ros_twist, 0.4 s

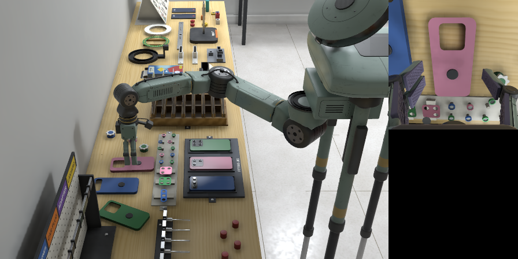R 827 -77 54, -1 0 -100, 3 -100 0, 92. Base. Camera 591 1365 1120, 0 -83 -55, -100 0 -1

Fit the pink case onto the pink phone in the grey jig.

twist: {linear: {x: 0.002, y: 0.002, z: -0.014}, angular: {x: 0.01, y: 0.00, z: 0.01}}
gripper: {position: 0.092}
cmd_vel: {linear: {x: 0.000, y: 0.000}, angular: {z: 0.000}}
